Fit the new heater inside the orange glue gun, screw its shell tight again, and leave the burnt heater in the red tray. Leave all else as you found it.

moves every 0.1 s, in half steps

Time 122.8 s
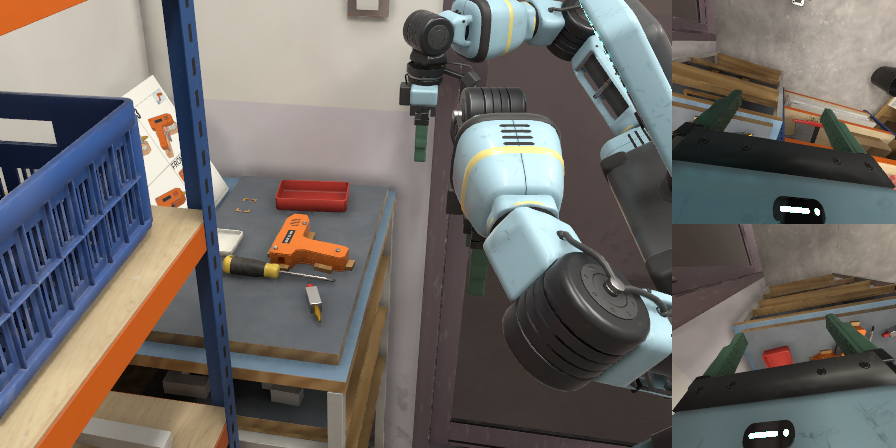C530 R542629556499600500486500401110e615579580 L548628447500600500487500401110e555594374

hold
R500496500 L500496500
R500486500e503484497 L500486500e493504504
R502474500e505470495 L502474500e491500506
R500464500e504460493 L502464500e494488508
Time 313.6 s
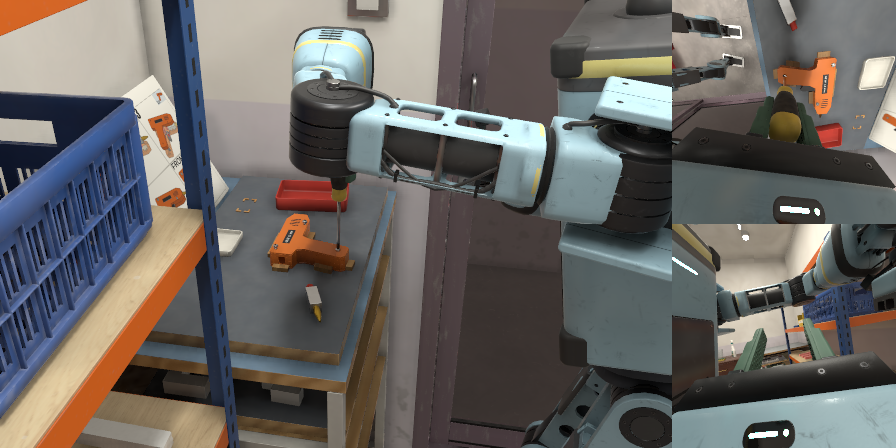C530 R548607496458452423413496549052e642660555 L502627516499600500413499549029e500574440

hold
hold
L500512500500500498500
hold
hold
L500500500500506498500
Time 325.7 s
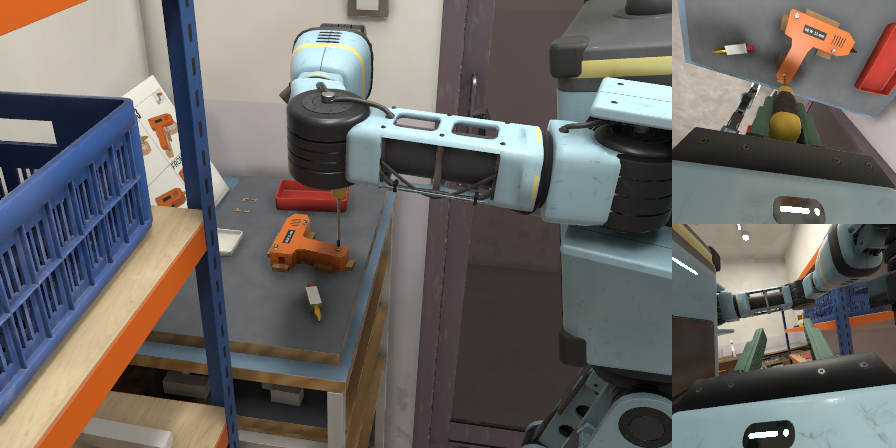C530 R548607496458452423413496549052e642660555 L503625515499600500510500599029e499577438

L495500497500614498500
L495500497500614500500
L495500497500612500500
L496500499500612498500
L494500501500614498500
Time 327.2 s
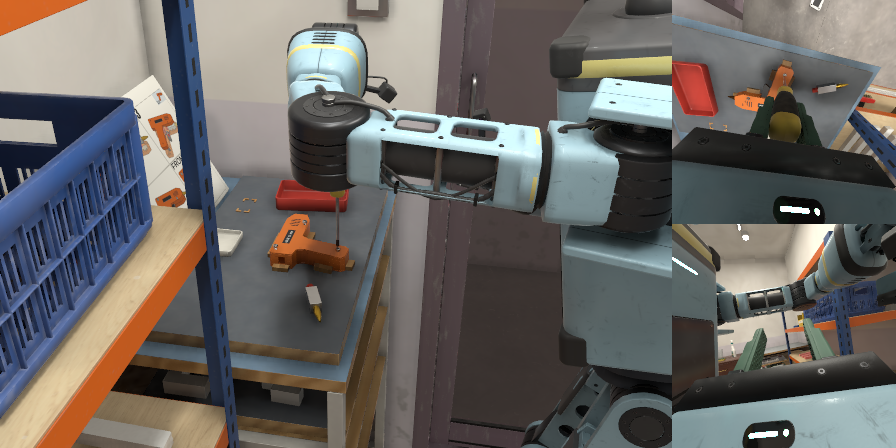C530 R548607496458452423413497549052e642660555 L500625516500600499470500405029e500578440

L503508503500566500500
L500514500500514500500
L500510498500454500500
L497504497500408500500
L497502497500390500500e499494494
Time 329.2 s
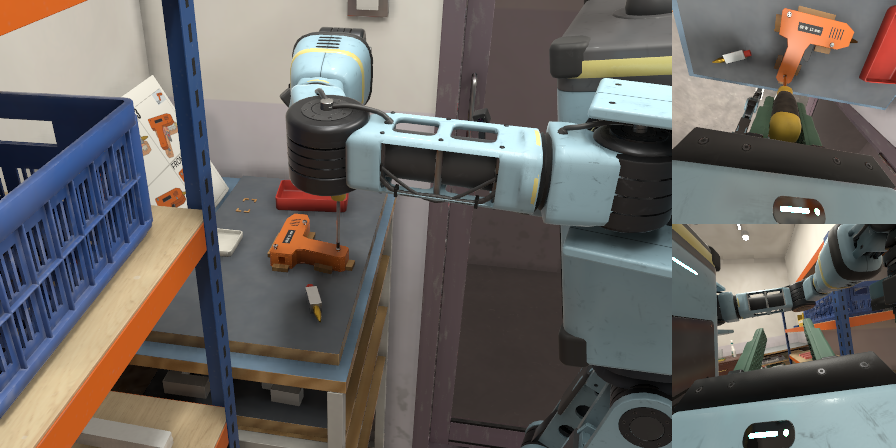C530 R548607496458452423413497549052e642660555 L502627515499600501512500599029e499579438

L501502504500384500500e501496506
L501502504500384500500
L499502504500386500500
L499502504500394500500
L499504502500434500500
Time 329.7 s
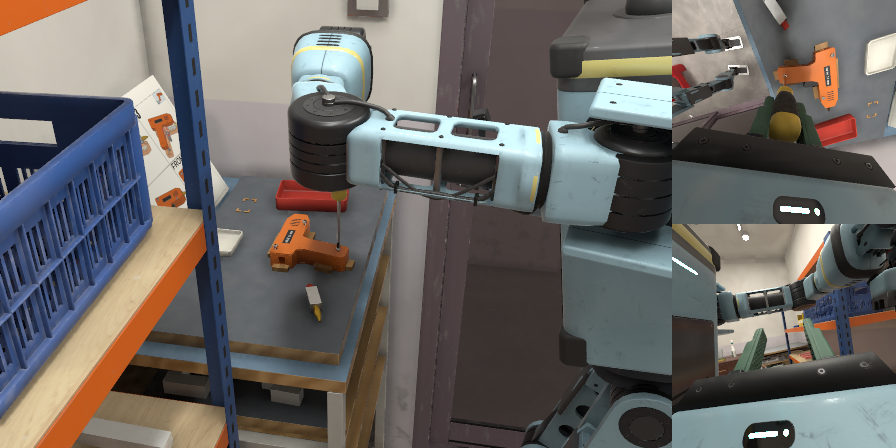C530 R548607496458452423413497549052e642660555 L502627516499600500418500558029e500578440

L500504502500478500500
L500504500500496500500
hold
L500502500500502500500
L500496500500508500500
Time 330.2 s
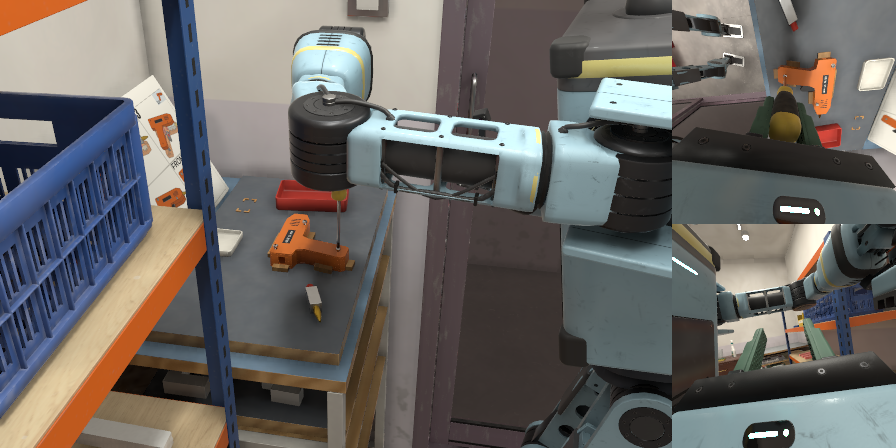C530 R548607496458452423413497549052e642660555 L502627516499600500413499549029e500578440

L500490500500520500500
L501488498500556500500
L503494495500594500500
L501500496500610498500
L499500496500612498500
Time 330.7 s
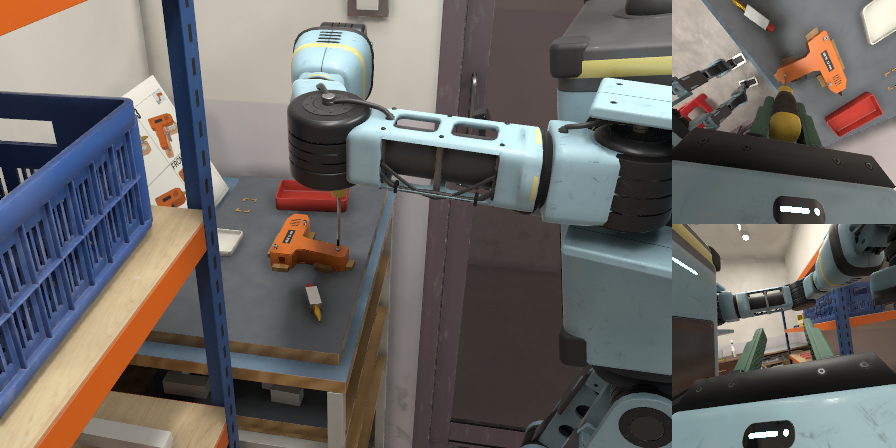C530 R548607496458452423413496549052e642660555 L503625515499600500458500591029e500578439

L499500494500614500500
L499500494500614500500
L497500497500612500500
L495500497500612500500
L496500499500614500500
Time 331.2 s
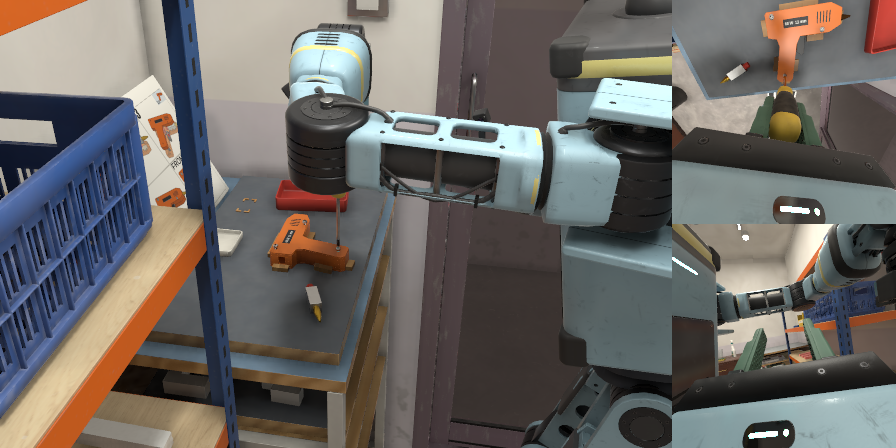C530 R548607496458452423413496549052e642660555 L502625514500600501560500580029e499578437

L496500499500614498500
L496500499500614498500
L496500501500614500500
L497498503500612500500
L497498503500614500500
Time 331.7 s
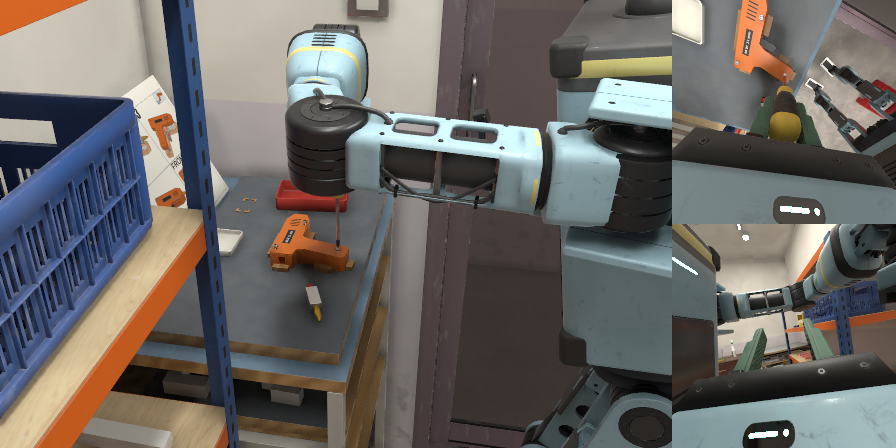C530 R548607496458452423413497549052e642660555 L501625514501600500599500485029e499579438

L497500505500614500500
L497500505500614498500
L497500505500614498500
L499500504500614500500
L501500504500614500500
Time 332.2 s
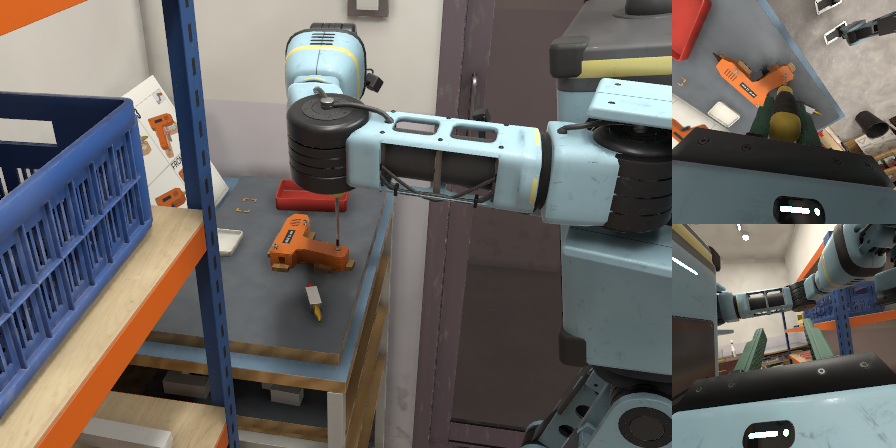C530 R548607496458452423413497549052e642660555 L500625515501600500533500406029e500579439

L503500503500614500500
L503500503500614500500
L503500503500604500500
L503506503498564499500
L500514502498516500500
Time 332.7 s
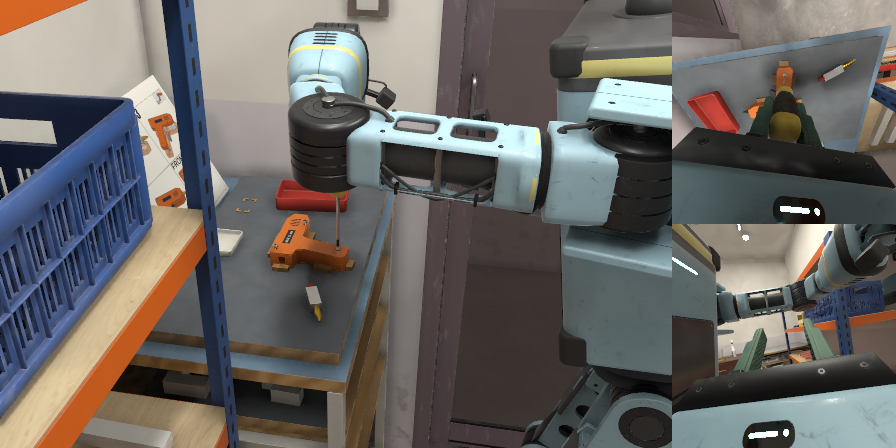C530 R548607496458452423413497549052e642660555 L501626516500600499445500416029e500579441

L498512499500456500500
L497504495502408500500
L497504495500388500500
L497504497500384500500e499496494
L499504496500384500500
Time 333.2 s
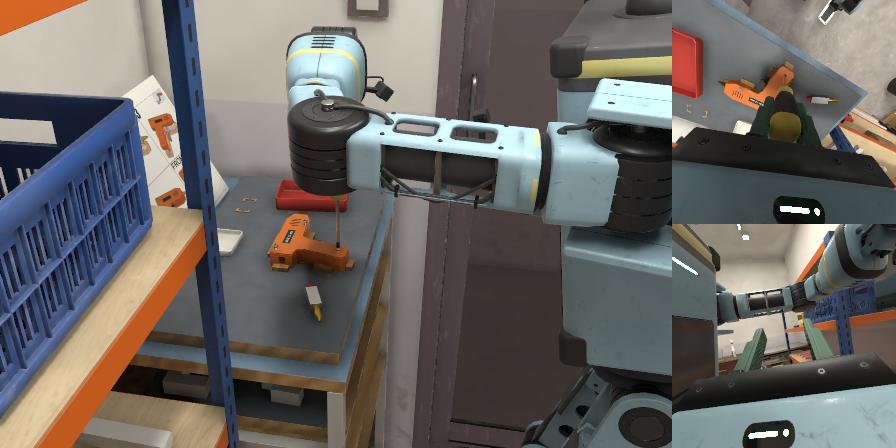C530 R548607496458452423413497549052e642660555 L500627516501600500507500400029e500579440

L501504494500384502500
L501504494500382502500
L501504496500382500500
L503504495500382500500
L503504495500382500500
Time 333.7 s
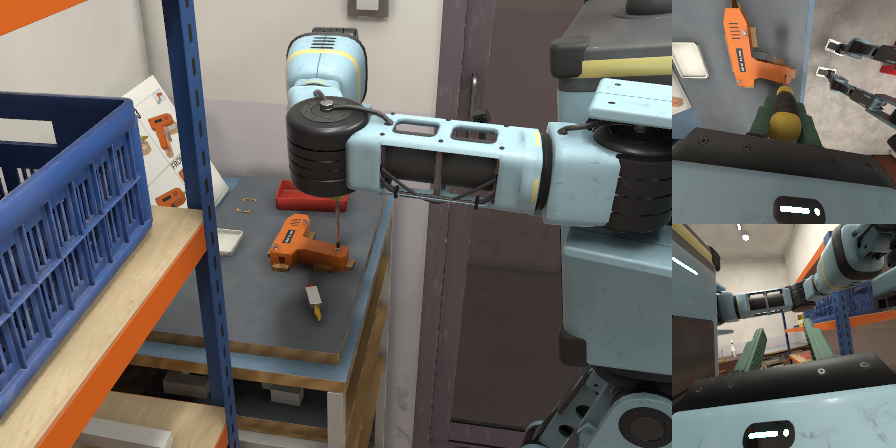C530 R548607496458452423413497549052e642660555 L500627515501600500592500461029e499579438

L503504497500384500500
L506504499500384500500
L506504499498382500500
L506504501500384500500
L504504501500384500500
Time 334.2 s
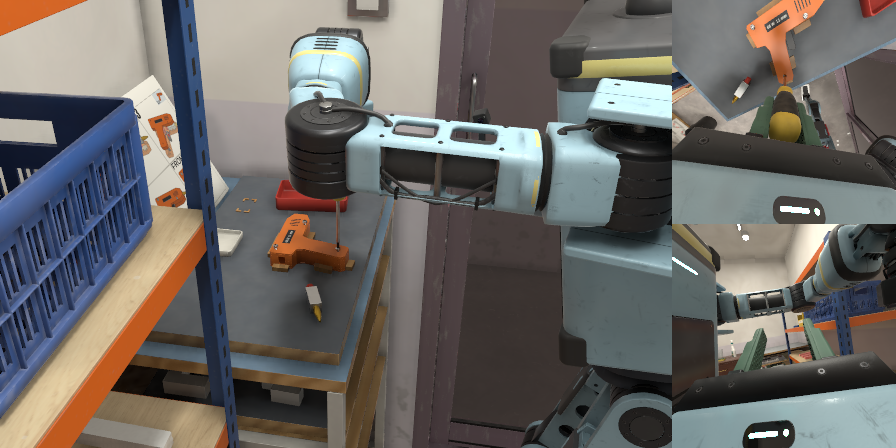C530 R548607496458452423413497549052e642660555 L502627514500600501570500571029e499580437

L505504503500382500500
L503504503500384500500
L503504503500384500500
L501504504500382500500
L501504504500382500500
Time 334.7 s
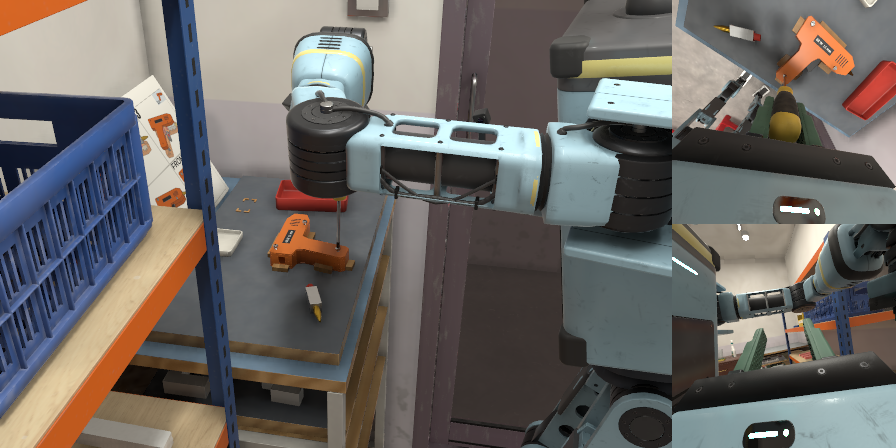C530 R548607496458452423413497549052e642660555 L503627515499600500470499595029e500580439

L499504504500382500500e501496506
L499504504500392500500
L499504502500432500500
L500504500500474500500
L500504500
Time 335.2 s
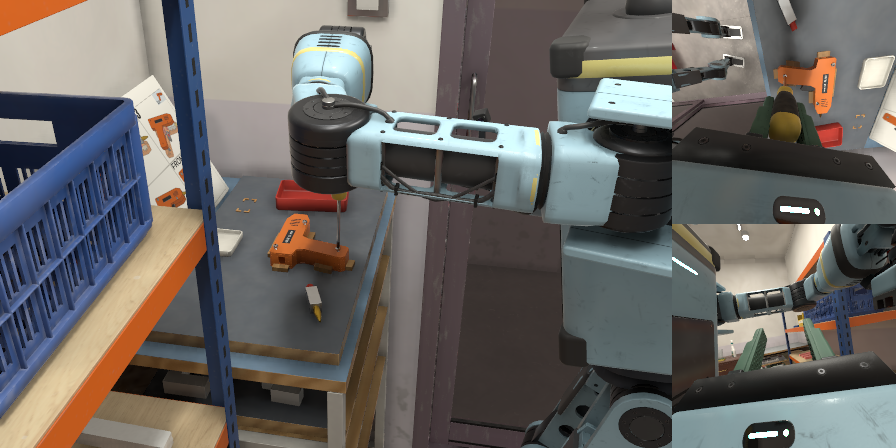C530 R548607496458452423413497549052e642660555 L502627516499600500413499550029e500579440

hold
L500502500
L500496500500506500500
L500490500500518500500
L501488498500556498500
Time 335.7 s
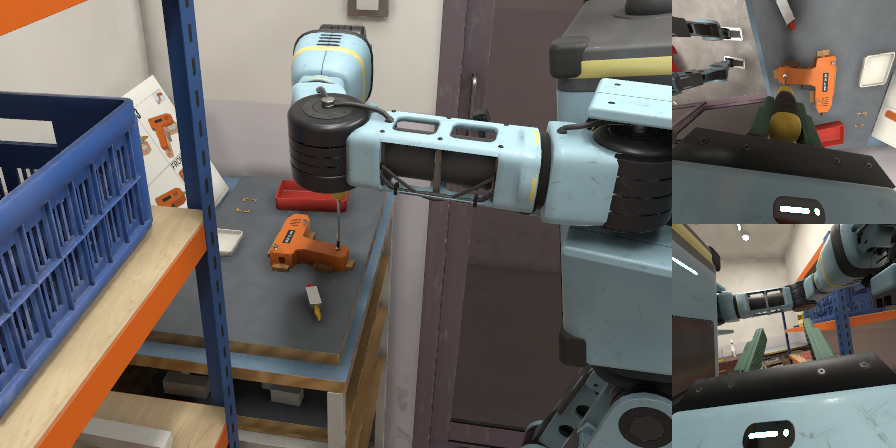C530 R548607496458452423413497549052e642660555 L502626516499600500416499555029e500579440

L501494496500594498500
L501500496500608500500
L501500496500612500500
L499500496500612500500
L497500495500614500500
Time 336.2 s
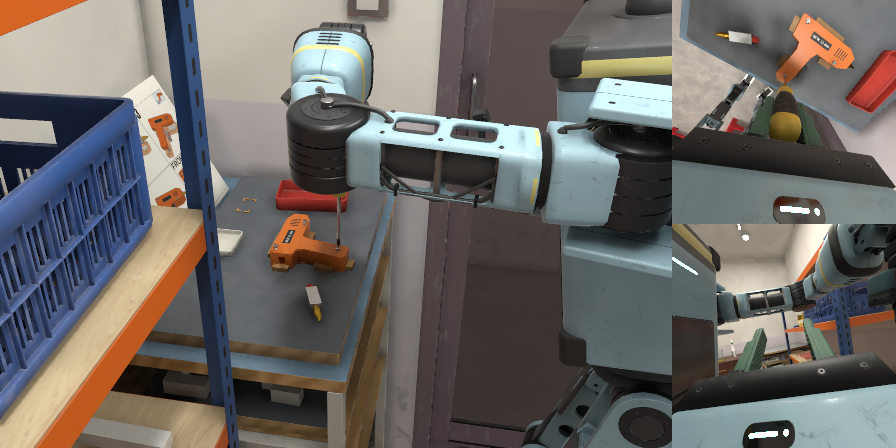C530 R548607496458452423413496549052e642660555 L503625515499600500500500600029e500579439

L497500495500614498500
L495500497500612498500
L496500499500614500500
L496500499500614500500
L496500499500612500500
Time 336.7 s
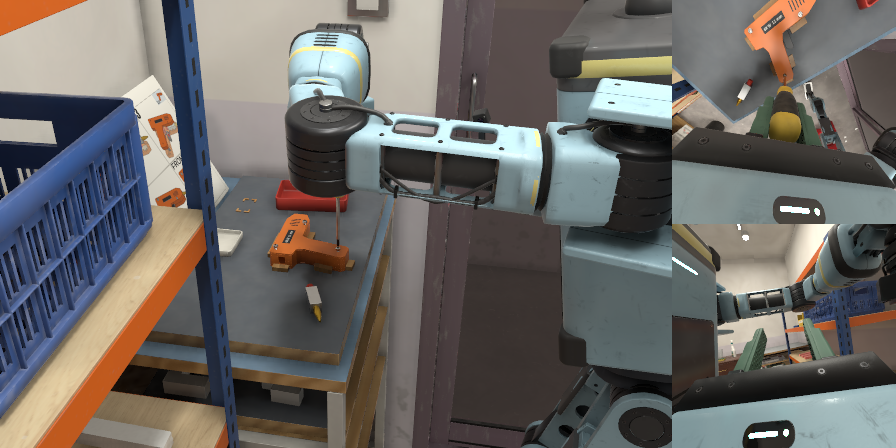C530 R548607496458452423413497549052e642660555 L502625514500600501588500548029e499579438

L496500501500614498500
L497500503500614498500
L497500503500614500500
L497500503500614500500
L497500503500612500500
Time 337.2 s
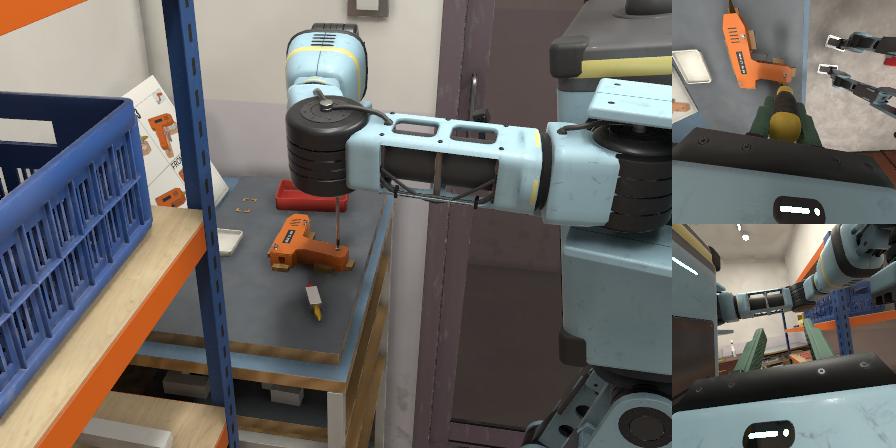C530 R548607496458452423413497549052e642660555 L500625515501600500584500445029e500579438

L497500505500614500500
L499500504500614498500
L501500504500614498500
L503498505500614500500
L503498505500614500500
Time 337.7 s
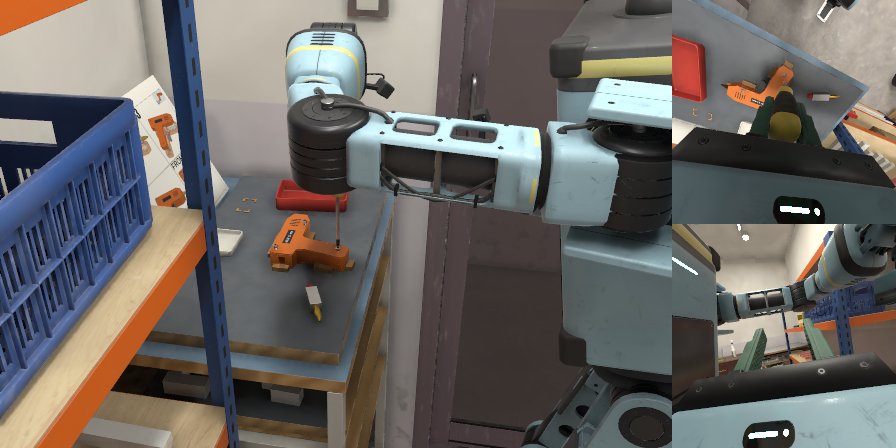C530 R548607496458452423413497549052e642660555 L500625516501600500491500400029e500579440

L503500503500606500500
L502508501500564500500
L500514500500514500500
L498510499500456500500
L497504497500408500500
